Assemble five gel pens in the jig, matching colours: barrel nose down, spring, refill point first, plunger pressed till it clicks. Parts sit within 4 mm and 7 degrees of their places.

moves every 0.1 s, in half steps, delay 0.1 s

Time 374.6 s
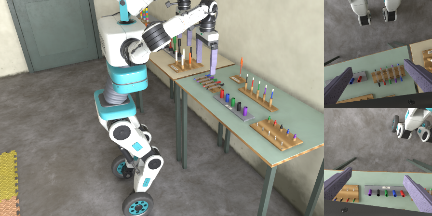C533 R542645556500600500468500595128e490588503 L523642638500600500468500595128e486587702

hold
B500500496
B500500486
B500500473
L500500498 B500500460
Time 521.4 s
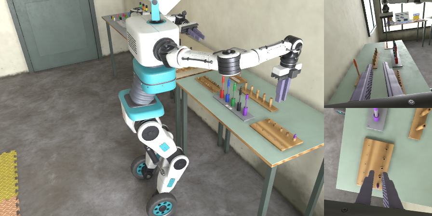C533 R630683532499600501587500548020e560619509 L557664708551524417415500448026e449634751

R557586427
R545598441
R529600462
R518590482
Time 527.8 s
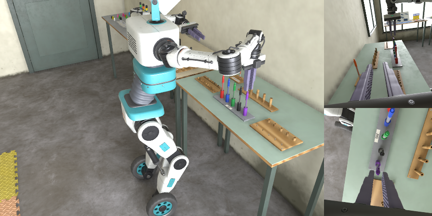C533 R599679570500600500587500549020e557615507 L557664708551524417415500448026e449634751

R529420434500500500540 L500500500500500500540
R539448415500500500540 L500500500500500500540
R535472426498500500540 L500500498500500500540
R523486450498500500540 L500500500500500500540
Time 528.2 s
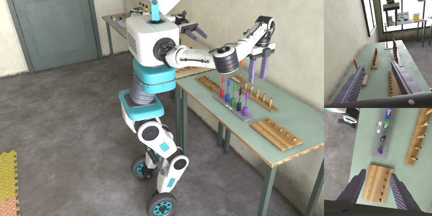C533 R606663555501600501587499548074e553614504 L557664708551524417415500448066e449634751

R512494476498500500540 L500502502500500500540
R504500492498500500525 L500502500500500500533
hold
hold
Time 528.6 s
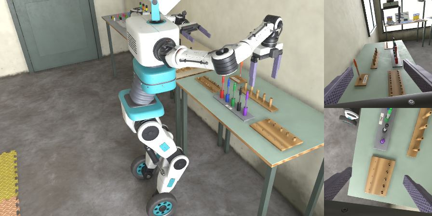C533 R608662550500600500587500549128e553614503 L557664707551524417415500448128e449634751

hold
R500500500
hold
hold
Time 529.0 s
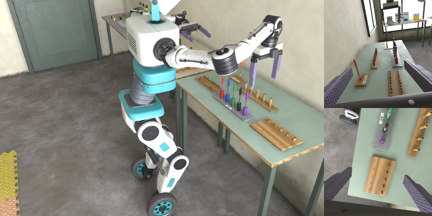C533 R608662550500600500587500549128e553614503 L557664707551524417415500448128e449634751

hold
hold
hold
hold
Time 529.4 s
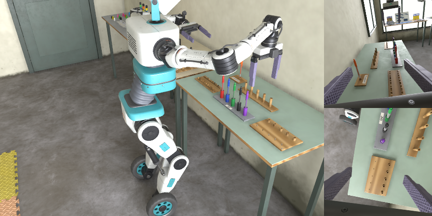C533 R608662550500600500587500549128e553614503 L557664707551524417415500448128e449634751

done
